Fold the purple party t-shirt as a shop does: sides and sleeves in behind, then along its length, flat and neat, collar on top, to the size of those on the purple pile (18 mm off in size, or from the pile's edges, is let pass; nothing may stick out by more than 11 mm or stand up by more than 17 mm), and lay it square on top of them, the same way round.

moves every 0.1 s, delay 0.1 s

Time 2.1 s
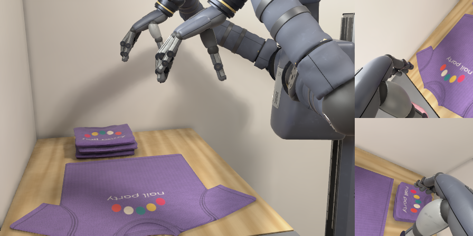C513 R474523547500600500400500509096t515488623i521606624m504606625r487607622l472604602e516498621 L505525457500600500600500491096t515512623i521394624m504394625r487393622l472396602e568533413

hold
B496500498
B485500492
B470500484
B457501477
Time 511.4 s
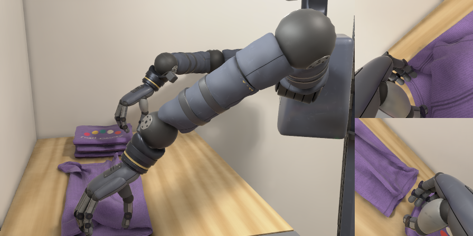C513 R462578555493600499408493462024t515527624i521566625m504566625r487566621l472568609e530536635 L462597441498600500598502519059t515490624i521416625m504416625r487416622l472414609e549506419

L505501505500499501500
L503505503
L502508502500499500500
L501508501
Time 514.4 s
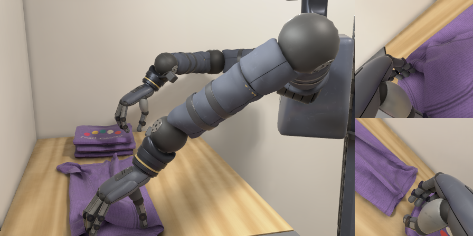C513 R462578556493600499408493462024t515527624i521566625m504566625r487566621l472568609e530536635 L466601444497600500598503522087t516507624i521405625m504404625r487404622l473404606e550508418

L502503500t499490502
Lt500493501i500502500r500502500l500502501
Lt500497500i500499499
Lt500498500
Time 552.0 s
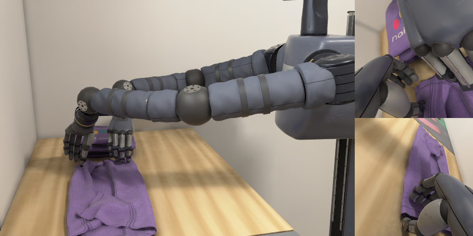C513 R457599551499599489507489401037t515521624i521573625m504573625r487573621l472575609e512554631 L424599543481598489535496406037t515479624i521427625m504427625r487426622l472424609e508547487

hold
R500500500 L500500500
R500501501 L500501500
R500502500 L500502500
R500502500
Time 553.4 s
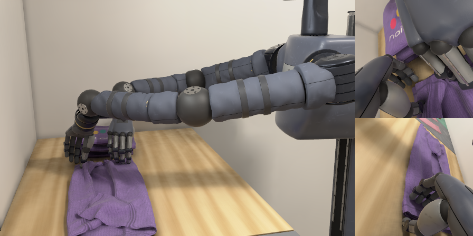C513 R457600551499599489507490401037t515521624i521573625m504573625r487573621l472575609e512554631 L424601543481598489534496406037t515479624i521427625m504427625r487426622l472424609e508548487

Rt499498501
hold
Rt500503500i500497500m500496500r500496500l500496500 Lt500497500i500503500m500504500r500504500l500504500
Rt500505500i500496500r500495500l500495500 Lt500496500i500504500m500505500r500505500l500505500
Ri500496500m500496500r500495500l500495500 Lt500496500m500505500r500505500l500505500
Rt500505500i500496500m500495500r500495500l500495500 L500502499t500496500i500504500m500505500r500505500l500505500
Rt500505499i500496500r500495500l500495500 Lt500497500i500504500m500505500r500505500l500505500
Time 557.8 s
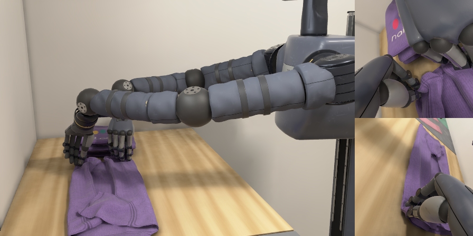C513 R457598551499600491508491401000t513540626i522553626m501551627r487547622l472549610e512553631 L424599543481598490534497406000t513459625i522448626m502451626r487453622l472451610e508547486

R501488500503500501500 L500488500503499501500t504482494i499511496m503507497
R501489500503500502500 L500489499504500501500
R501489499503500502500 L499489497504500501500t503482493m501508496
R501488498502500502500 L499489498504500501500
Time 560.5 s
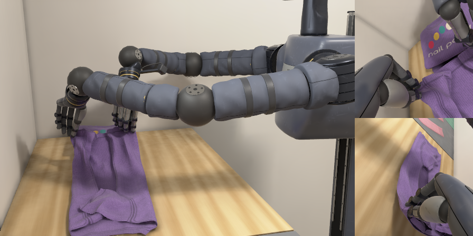C513 R461575549488599505510506401000t513541626i522553626m501551627r487547622l472549610e509538631 L421575539475596516531523408000t514460625i521448626m504450627r487453622l472451610e508544475

R501492499501500501500t506540481 L499493498502500500500
R501495499 L499495499501500500500
hold
hold
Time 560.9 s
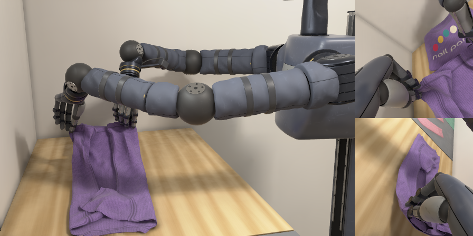C513 R462572548487599506510507401000t513541626i522553626m501550627r487547622l472549610e509536631 L420572539475595518531526409000t514460625i521448626m504450627r487453622l472451610e508543475

hold
hold
R500499500
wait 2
R500498500 L500498500501500500500
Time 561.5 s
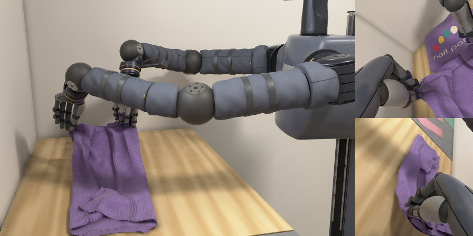C513 R462571549487599506510507401000t513541626i522553626m501550627r487547622l472549610e509536631 L420571539475595518531526409000t514460625i521448626m504450627r487453622l472451610e508543475

R501496501 L500496500
R501493502501499501500 L500493501502500501500
R501491503501499502500 L500491502503500502500
R500489503500500503500 L499489502503500502500
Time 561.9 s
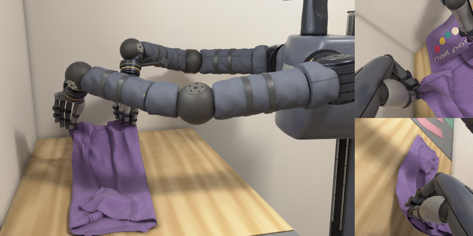C513 R462570549487599506511508401000t513541626i522553626m501550627r487547622l472549610e509535631 L420570539474594520531528409000t514460625i521448626m504450627r487453622l472451610e508543474

R500487504500500503500 L499487502503500501500
R500486504501499503500 L499486504504500501500e499494499
R501486504501499503500 L499487504504500501500
R501486504 L499487503504500502500
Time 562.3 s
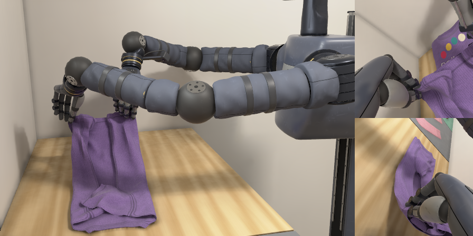C513 R462565551483598507511509401000t513541626i522553626m501550627r487547622l472549610e510533632 L419565541472593525530533411000t514460625i521448626m504450627r487453622l472451610e508542474

R500486504501500502500 L499487504504500502500
R500487505501500502500 L499487504503500502500
R500488505501500502500e502491503 L499487504503500501500
R500488504e501489501 L500488504503500501500
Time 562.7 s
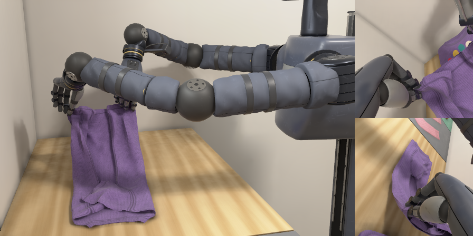C513 R462559552479598508511510401000t513541626i522553626m501550627r487547622l472549610e510530634 L419559542470590530529539412000t514460625i521448626m504450627r487453622l472451610e508541474

R500490504501500501500e501492501 L500490504503500501500
R499492503 L499493502502500501500
R500495502501500501500 L499495501502500501500
L500498501
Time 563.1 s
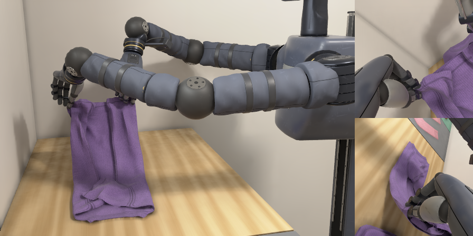C513 R462554554478597509511512401000t513541626i522553626m501550627r487547622l472549610e511527634 L418555544468589533529542414000t514460625i521448626m504450627r487453622l472451610e507540474

hold
hold
hold
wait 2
R500500504 L500499504
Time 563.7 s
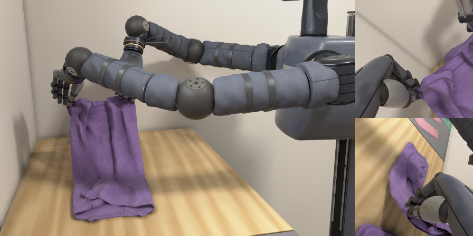C513 R462554554477597510511512401000t513541626i522553626m501550627r487547622l472549610e511526634 L418554544468588534528543415000t514460625i521448626m504450627r487453622l472451610e508540474

R499500509500500501500 L500499509501499500500
R499500513501500502500 L499500513503499500500
R500500514501499503500 L500501514503500500500
L500500509503500501500
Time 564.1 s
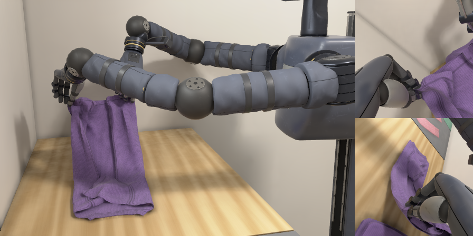C513 R461554558475596510511513402000t513541626i522553626m501550627r487547622l472549610e512527636 L418554548468587536529546416000t514460625i521448626m504450627r487453622l472451610e507540476

R502499501500500501500 L501498501
R503499491 L502498491500500500500
R504498484499500500500 L503498483498500499500
R504498480498500500500 L505498480497500499500
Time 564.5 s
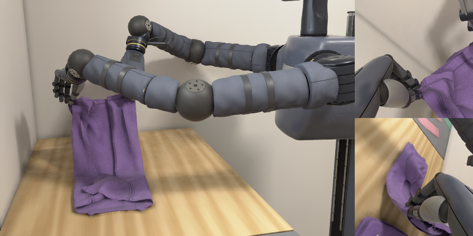C513 R462554558474596510511513402000t513541626i522553626m501550627r487547622l472549610e512527638 L418554547467587537529547416000t514460625i521448626m504450627r487453622l472451610e507541476

R504498480498500500500 L505497480497500500500
R504498481498500500500 L504497481497500500500
R504498482498500500500 L504497482497500499500e502494486
R504498483498500500500 L504497483497500499500
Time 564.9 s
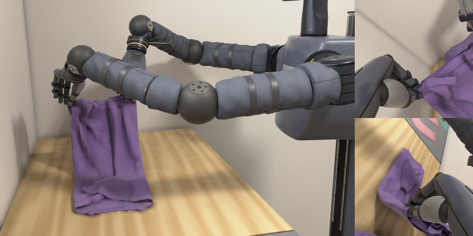C513 R463553549474596507511510401000t513541626i522553626m501550627r487547622l472549610e510527633 L420553539468589533530543415000t514460625i521448626m504450627r487453622l472451610e509541469

R505497482498500499500 L504497483497500499500
R504497482498500499500 L504498483497500499500
R503497483498500500500 L503497483
R504497483498500500500 L504498483498500500500
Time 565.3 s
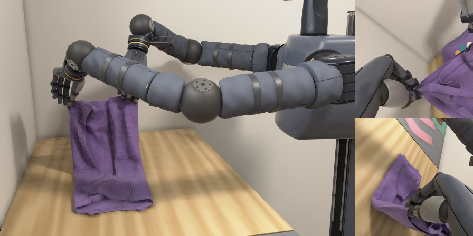C513 R465552541475597504511508401000t513541626i522553626m501550627r487547622l472549610e508526629 L422552531469590529530539413000t514460625i521448626m504450627r487453622l472451610e510539463

R504497483498500500500e497496491 L504497483497500499500
R504497483498500500500 L504497483497500499500
R504498483498500500500 L503497482497500499500
R504498483498500499500 L504498483
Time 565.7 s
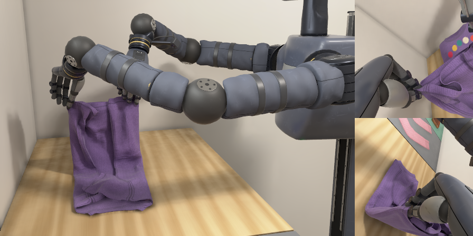C513 R467551534475597502511505401000t513541626i522553626m501550627r487547622l472549610e507525625 L424551524470592526531535411000t514460625i521448626m504450627r487453622l472451610e511539459

R503499483498500499500 L504499483498500500500
R504500482497500500500 L504500483497500500500
R504501483497500500500 L504501483497500499500
R504502483 L504501483498500499500e504496489
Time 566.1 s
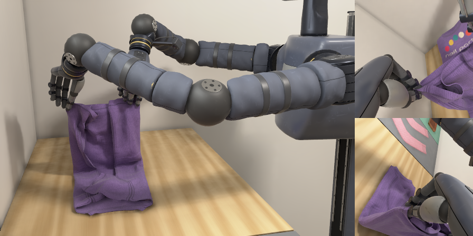C513 R469551526476597498511501401000t513541626i522553626m501550627r487547622l472549610e505526620 L425551516470593522531532410000t514460625i521448626m504450627r487453622l472451610e513538454

R504502483498500500500 L504502483498501500500
R504502482497500500500 L503502482498500500500
R504503483 L504503483498500499500
R503504484499500500500 L504503484498500499500
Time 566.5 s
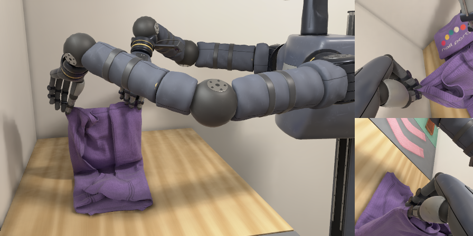C513 R470551519476597496511498401000t513541626i522553626m501550627r487547622l472549610e504526616 L427552509471593520531529409000t514460625i521448626m504450627r487453622l472451610e515538449

R504504484 L504504484
R504505484 L503506483498500500500
R504506484e498500488 L503507484
R503507486e499498491 L503507486498500500500
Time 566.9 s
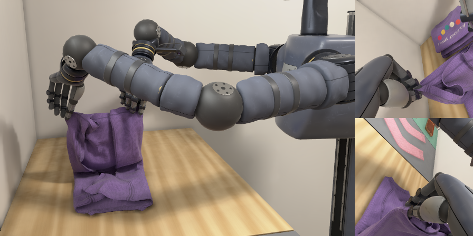C513 R472554511476597495511498401000t513541626i522553626m501550627r487547622l472549610e503527610 L429554501471594517531526408000t514460625i521448626m504450627r487453622l472451610e517539445

R502506489 L503506489
R502504492 L502504493499500499500
R502503494 L501502495
L501501497
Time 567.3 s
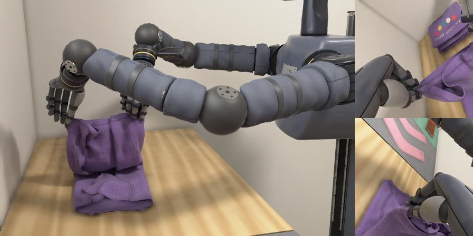C513 R473556507476597495511498401000t513541626i522553626m501550627r487547622l472549610e503527607 L430556497472595516531524408000t514460625i521448626m504450627r487453622l472451610e519540443

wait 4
R500500500
hold
R500500499 L500500499
R501501497 L500501498
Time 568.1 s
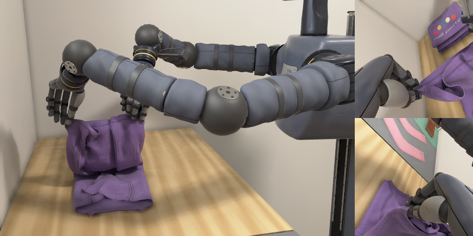C513 R473556506476597495511497401000t513541626i522553626m501550627r487547622l472549610e502527606 L430557496472595516531524408000t514460625i521448626m504450627r487453622l472451610e519540442

R502502495 L501502495
R502504493 L502503493
R502505491 L502505491500501499500
R503506490 L502506490
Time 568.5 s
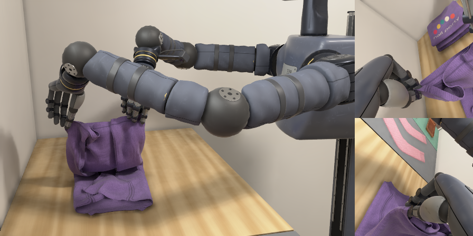C513 R473558504476597495512497401000t513541626i522553626m501550627r487547622l472549610e502527604 L430558494472595516531524408000t514460625i521448626m504450627r487453622l472451610e520541441

R503506490499500501500 L502507490501500499500
R503507489 L502507490501500499500
R503508490 L502507490
R502508491 L502508491500501499500
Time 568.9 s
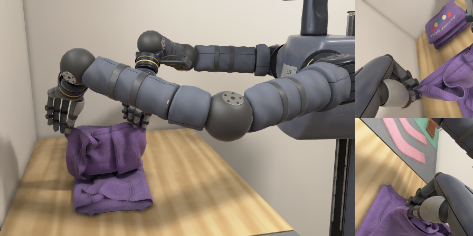C513 R475561499475597494512497401000t513541626i522553626m501550627r487547622l472549610e502529601 L431561490474595517531525408000t514460625i521448626m504450627r487453622l472451610e521542440

R502508491 L502509492
R502509491 L502509492
R502510492 L502509492e505502494
R502510492 L502510492
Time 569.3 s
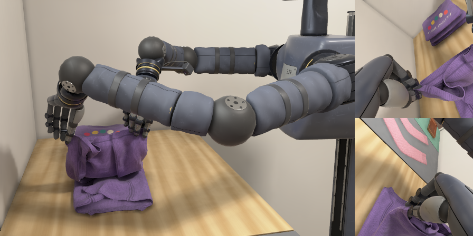C513 R475565496475597494512497401000t513541626i522553626m501550627r487547622l472549610e502531598 L432565486475595517530524408000t514460625i521448626m504450627r487453622l472451610e522544438

R502510493 L502510492
R502511493 L501511492
R501511493 L501511493
R502511493 L502511493
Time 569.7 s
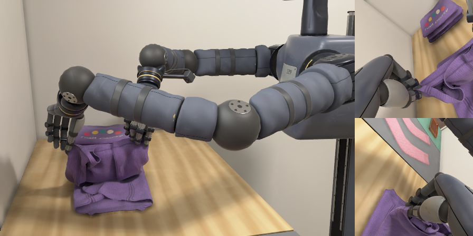C513 R476569492475597494512497401000t513541626i522553626m501550627r487547622l472549610e502533595 L433569482475595517530524408000t514460625i521448626m504450627r487453622l472451610e524546436

R502511493 L502511493
R502511493501500501500 L502510493
R502510493 L501510493
R502510493501500500500 L501511494
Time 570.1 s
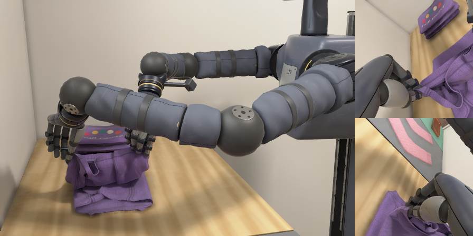C513 R477574489475597495512498401000t513541626i522553626m501550627r487547622l472549610e502535592 L433574479475595517530524408000t514460625i521448626m504450627r487453622l472451610e525548435

R501511493501500500500 L502511494
R501511494501500500500e501501494 L502511494
R502510494501500500500 L501511494
R502509495 L501509495
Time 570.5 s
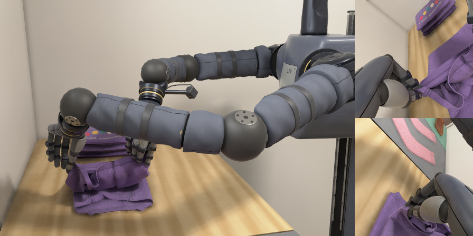C513 R477578487475597496512499401000t513541626i522553626m501550627r487547622l472549610e502537589 L434578477475595517530524408000t514460625i521448626m504450627r487453622l472451610e527550434

R501508496 L501507496
R500505498 L501505497
R501503499501500501500
L500501500
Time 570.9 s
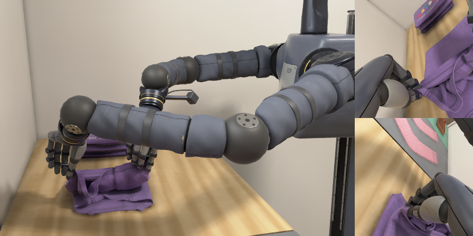C513 R478582485475597497512500401000t513541626i522553626m501550627r487547622l472549610e503538587 L434582475475595517530524408000t514460625i521448626m504450627r487453622l472451610e528552434

R501499500500500500500
R500499500
hold
hold
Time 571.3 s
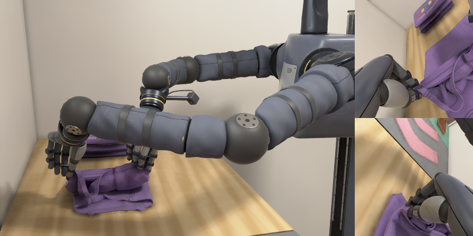C513 R478582485474597497511500401000t513541626i522553626m501550627r487547622l472549610e503538587 L434582475475595517530524408000t514460625i521448626m504450627r487453622l472451610e528552434

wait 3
R500501499 L501500499
R501502499 L501502499
R501504498501500500500 L501504498501500499500
R501506497 L502505497
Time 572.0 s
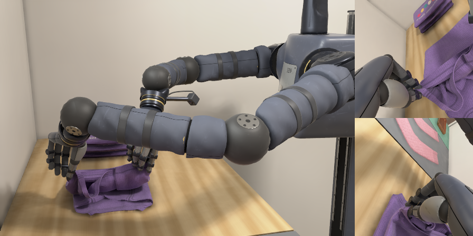C513 R478583484474597497512500401000t513541626i522553626m501550627r487547622l472549610e503538586 L435583475475595517530524408000t514460625i521448626m504450627r487453622l472451610e528552434

R501508496501500500500 L502507496501500499500
R502509496501500501500 L502508496501500499500
R502509496502500501500 L502508497501500499500
R502508496 L502508497501500499500
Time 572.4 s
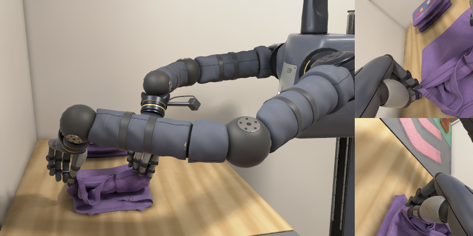C513 R479586483474596499512502401000t513541626i522553626m501550627r487547622l472549610e503539584 L435586473476595519531525408000t514460625i521448626m504450627r487453622l472451610e528553434

R502508496501500500500 L502508496501500499500
R502509496501500500500 L502508496
R502509496 L503509497
R503508497501500501500 L503509497501500500500
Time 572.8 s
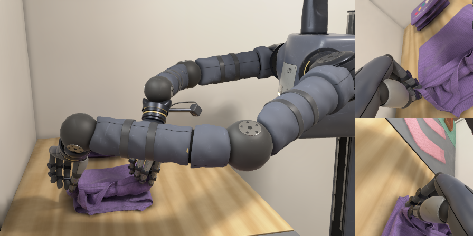C513 R479590481474596501512504401000t513541626i522553626m501550627r487547622l472549610e504540582 L436589471477595520531526409000t514460625i521448626m504450627r487453622l472451610e529555434

R502507497 L502507497
R502506498 L501506497501500500500
R501505499 L501505498
R501503499 L501503499
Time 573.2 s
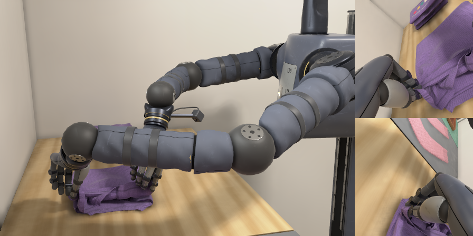C513 R480593480473596502511505401000t513541626i522553626m501550627r487547622l472549610e505542580 L437592470477595521531527409000t514460625i521448626m504450627r487453622l472451610e530557433

R501501499501500500500 L501501500
hold
R500500500500500500500
hold
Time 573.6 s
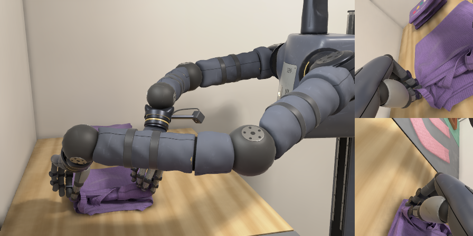C513 R480594480473596503511506401000t513541626i522553626m501550627r487547622l472549610e505542579 L437593470478595521531528409000t514460625i521448626m504450627r487453622l472451610e531557433

hold
hold
hold
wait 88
R501500499500500501500 L500500499502500500500
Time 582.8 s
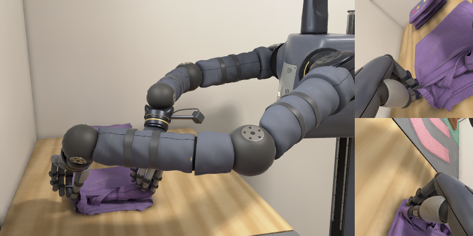C513 R480594480473596503511506401000t513541626i522553626m501550627r487547622l472549610e505542579 L437593470478595521531527409000t514460625i521448626m504450627r487453622l472451610e531557433

R501500499501500502500 L500501498505500501500
R501501498502501503500 L500502497507500502500
R500502498503501504500 L501502497509500502500
R501503497503501504500 L501503496512501503500
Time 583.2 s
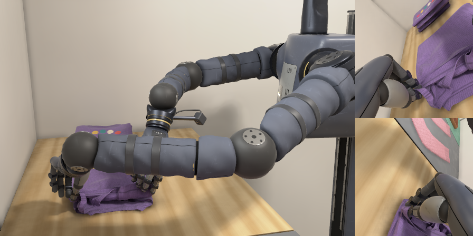C513 R481594479470595505510508401000t513541626i522553626m501550627r487547622l472549610e505542579 L437594469476593528530535411000t514460625i521448626m504450627r487453622l472451610e531559433

R501502497503502505500 L501503495513501503500
R501502497504502506500 L501504495514500503500e501509502
R501503497504501506500 L501503495514500503500e501509503
R502503498503501505500 L501503495512500502500
